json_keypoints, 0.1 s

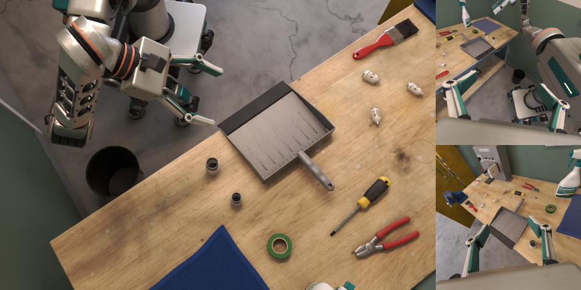R 430 -579 315, 78 8 -63, 3 -100 -9, 99. L 450 63 361, -25 -78 -57, -95 30 1, 144. Camera 540 -928 1038, -10 32 -94, 98 18 -4
{"right": {"points": [337.4, -588.4, 389.7, 428.8, -519.3, 320.1, 432.1, -638.2, 309.0]}, "left": {"points": [479.8, 157.2, 429.8, 371.5, 87.8, 362.0, 528.0, 38.7, 360.8]}}

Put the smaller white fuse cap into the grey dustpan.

{"right": {"points": [362.1, -606.8, 343.9, 457.0, -564.9, 263.1, 432.7, -669.0, 252.0]}, "left": {"points": [479.8, 157.1, 429.8, 371.5, 87.8, 362.0, 527.9, 38.6, 360.8]}}
